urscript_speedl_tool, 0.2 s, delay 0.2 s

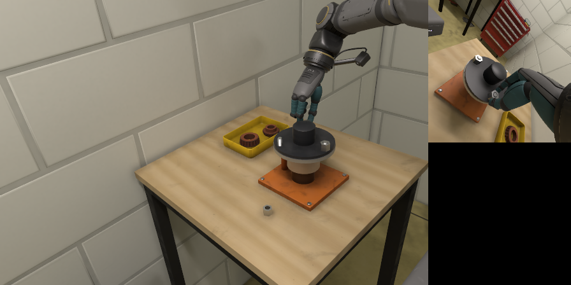R 161 375 680, 0 100 0, -78 0 -63, 7, tips 13 25 105, 13 54 106, 6 37 62. Base. Camera 504, -6 51 86, 99 12 0

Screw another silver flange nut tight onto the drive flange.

speedl(in_tool([0.000, 0.000, 0.000, 0.00, 0.00, 0.00]), a=5)
rq_move(255)
set_thumb([0.006, 0.086, -0.025])
set_index([0.011, -0.048, -0.027])
set_middle([0.000, 0.000, -0.013])
set_base([0.000, 0.000, 0.00])
